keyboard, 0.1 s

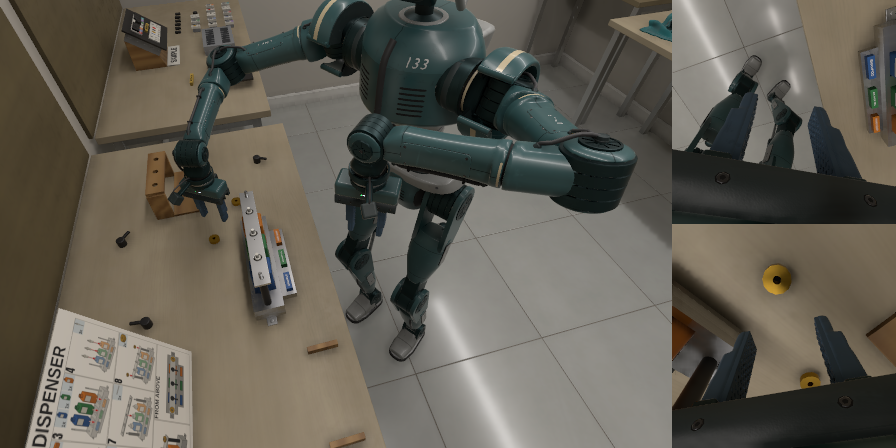R -346 787 749, 0 100 2, -95 0 31, 52. L 46 587 521, -1 100 1, -96 -1 28, 46. Base. Camera 1687, -1 74 67, 100 2 0

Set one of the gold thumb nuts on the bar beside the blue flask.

R> a2 f7 s8 q1 L> d27 r4 s12 e3
